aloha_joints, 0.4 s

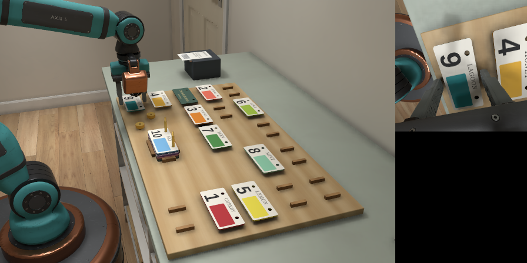R joints -36 -24 131 0 73 102, 338 200 41, -1 0 -100, 92 40 0, 62. Camera 665 -916 565, -9 87 -49, 99 11 0
[-0.620, -0.411, 2.280, 0.008, 1.273, 1.780, 0.56]

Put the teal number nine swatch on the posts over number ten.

[-0.625, -0.409, 2.285, 0.003, 1.267, 1.786, 0.56]
